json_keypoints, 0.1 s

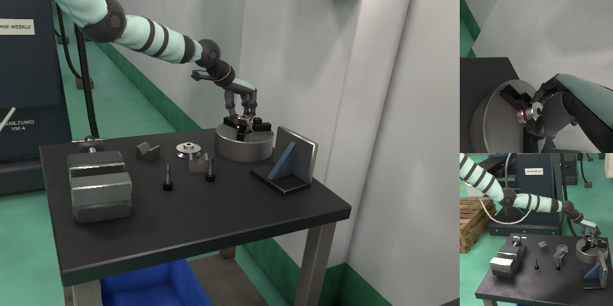R 645 216 873, 14 -25 -96, 93 36 5, 34, tips 15 22 124, 23 71 125, 5 72 125, -12 43 56, -28 40 51. Base. Camera 63 -805 1291, 43 80 -42, 89 -44 8
{"arm": {"points": [628.1, 245.8, 988.1, 619.7, 206.7, 871.7, 670.5, 226.0, 874.3], "thumb": [15.1, 21.7, 124.1], "index": [22.6, 70.6, 124.8], "middle": [5.0, 71.5, 124.8], "ring": [-11.8, 42.7, 55.9], "little": [-27.8, 40.3, 50.6]}, "base": [0.0, 0.0, 0.000]}

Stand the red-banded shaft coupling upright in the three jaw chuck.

{"arm": {"points": [628.5, 245.6, 987.9, 618.1, 205.7, 871.5, 672.7, 226.5, 874.2], "thumb": [15.1, 19.5, 123.9], "index": [22.6, 73.8, 124.8], "middle": [5.0, 75.5, 124.7], "ring": [-11.7, 42.8, 55.9], "little": [-27.6, 40.4, 50.5]}, "base": [-0.2, -0.2, 0.000]}
